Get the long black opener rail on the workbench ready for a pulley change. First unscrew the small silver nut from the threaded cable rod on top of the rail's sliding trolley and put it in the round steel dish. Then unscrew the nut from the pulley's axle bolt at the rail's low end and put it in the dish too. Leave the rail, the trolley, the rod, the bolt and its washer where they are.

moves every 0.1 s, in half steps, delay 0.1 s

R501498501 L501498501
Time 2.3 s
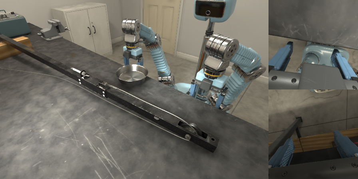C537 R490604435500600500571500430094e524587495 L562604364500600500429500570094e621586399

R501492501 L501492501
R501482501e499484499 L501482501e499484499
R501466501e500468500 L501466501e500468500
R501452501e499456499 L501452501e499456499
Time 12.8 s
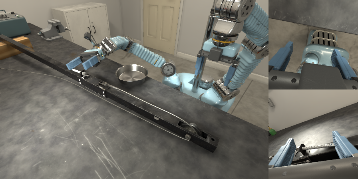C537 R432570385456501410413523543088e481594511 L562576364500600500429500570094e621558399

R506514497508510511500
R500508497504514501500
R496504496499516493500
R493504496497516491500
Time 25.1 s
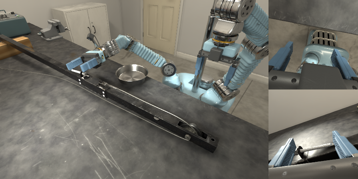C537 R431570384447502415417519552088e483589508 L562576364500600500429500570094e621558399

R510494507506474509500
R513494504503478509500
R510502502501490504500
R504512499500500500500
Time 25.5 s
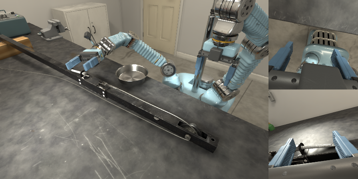C537 R432570385459502409410513540088e486587511 L562576364500600500429500570094e621558399

R500510497500508497500
R499508496499514496500e503492492
R496506496499516493500e495504489
R493504496497518491500
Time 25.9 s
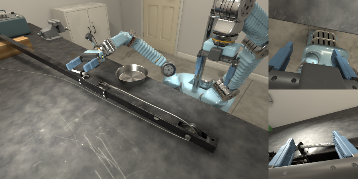C537 R432571384454501411412513546088e487585510 L562576364500600500429500570094e621558399

R490506496499518493500
R490506496499518496500
R492504500497510491500
R494500503496500490500
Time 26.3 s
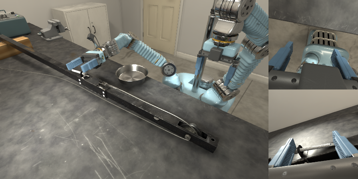C537 R431571384445501417418516555088e485587508 L562576364500600500429500570094e621558399

R500498506501486496500
R504494510506476506500e520476514
R508494509506474509500e515482513
R511492503501478507500e494508508
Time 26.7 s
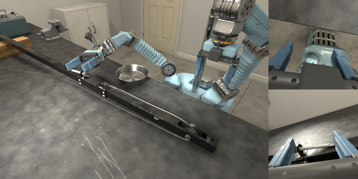C537 R431570385454502411412515546088e487585509 L562576364500600500429500570094e621558399

R511494500501486504500e487516504
Re490514501
hold
hold
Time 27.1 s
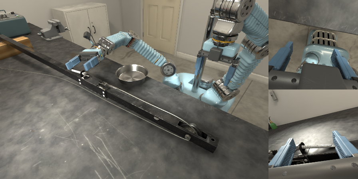C537 R433570385461502408409513539088e486586511 L562576364500600500429500570094e621558399

hold
R503504497499506499500e514480495
R504512496499508499500e526464492
R506512494500510497500e514480492
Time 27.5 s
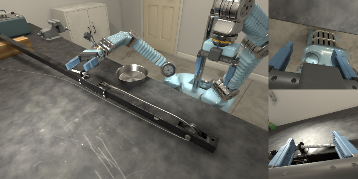C537 R433571385459502409410514541088e487585511 L562576364500600500429500570094e621558399

R499508496500514497500e492510494
R494506497499516493500e479526493
R492504497497518491500
R489506497499518493500
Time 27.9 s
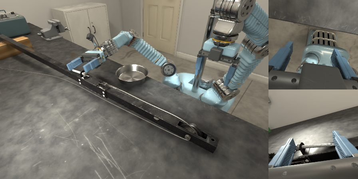C537 R433571384450501413414515549088e487585509 L562576364500600500429500570094e621558399

R489506497499518496500
R492504500499510493500
R494500503496500490500
R498498507501486496500
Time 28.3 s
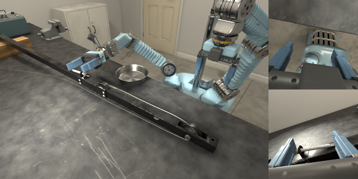C537 R432570384445501417418518555088e486586508 L562576364500600500429500570094e621558399

R504494510506476506500e520476514
R510494507507474510500e520478512
R514494503503478509500e504496507
R510502499500490503500e504496501
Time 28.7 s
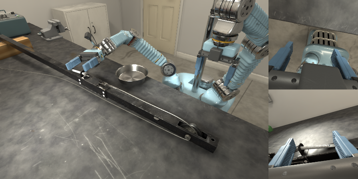C537 R433570384459502409410513541088e489583510 L562576364500600500429500570094e621558399

R504512499500500500500e509488497
R504512496500508497500e503496494
R499506496500514497500e487514496
R493504496499518493500
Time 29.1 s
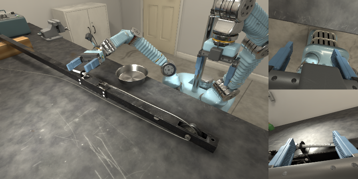C537 R433571384457501410411513543088e490581510 L562576364500600500429500570094e621558399

R490504498497518491500
R490504498497518494500
R489504497499516496500
R490502498497510491500
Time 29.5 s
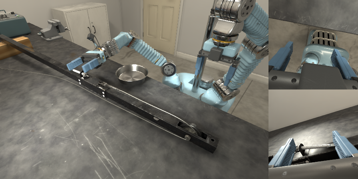C537 R432570384446501416417516553088e486586508 L562576364500600500429500570094e621558399

R494500503496500490500
R500498506501486496500
R506496509506476506500e528468512
R510494507506476509500e520478509
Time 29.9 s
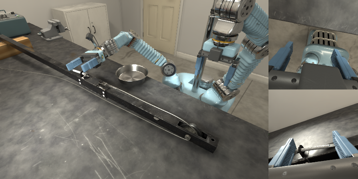C537 R432570384451502413415518549088e487584508 L562576364500600500429500570094e621558399

R511492503503482509500e496508507
R508500500499492504500e499502501
R504512499500500500500e516482496
R503512497501508499500e524472490
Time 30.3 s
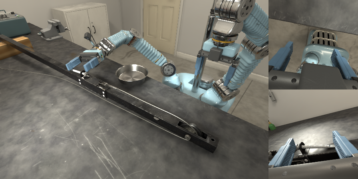C537 R433571384459501409410514540088e489583510 L562576364500600500429500570094e621558399

R500506497500514497500e514484489
R494504497497516494500
R493502498496518490500
R492504497497518491500
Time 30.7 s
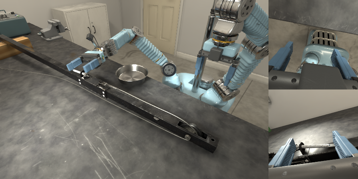C537 R433571384452501412413515548088e492579508 L562576364500600500429500570094e621558399

R492504497499516496500
R492502500497510494500
R493500504496500490500
R498496507500486494500
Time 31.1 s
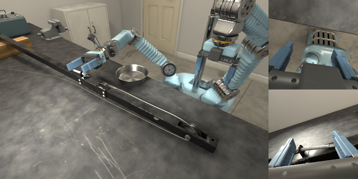C537 R432570383446501416418519554088e490581507 L562576364500600500429500570094e621558399

R504494507506474506500
R510492507505474511500
R514490503503480509500
R513496502501488504500
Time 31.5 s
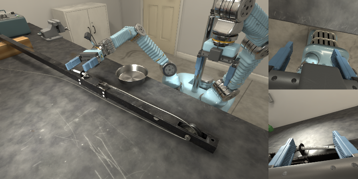C537 R432570384458502409410514542088e496575507 L562576364500600500429500570094e621558399

hold
hold
hold
hold
R507502493500508500500
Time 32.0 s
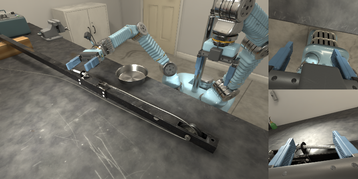C537 R433570384461502408409513539088e499572506 L562576364500600500429500570094e621558399

R511498497503516500500
R511494506503522500500
R514486506500522503500e463536511
R511492503499522501500e469530500
